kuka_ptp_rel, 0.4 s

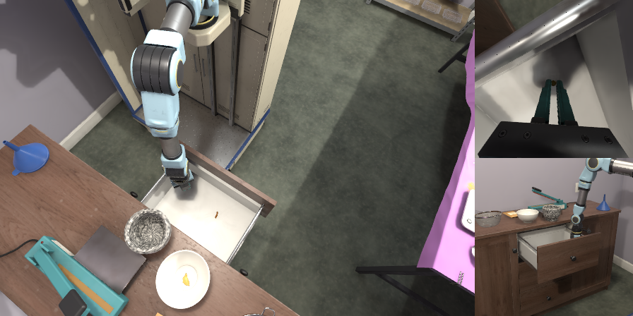R joints 64 76 1 95 -6 9 -26, 380 -574 617, -1 0 -100, 53 85 0, 10. Torso joints 728. Camera 692 -750 1665, -18 36 -92, 84 55 5

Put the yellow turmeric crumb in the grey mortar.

PTP_REL {A1 1.46, A2 -10.08, A3 0.90, A4 2.84, A5 -0.25, A6 7.22, A7 -0.61}
GRIP(8.2)
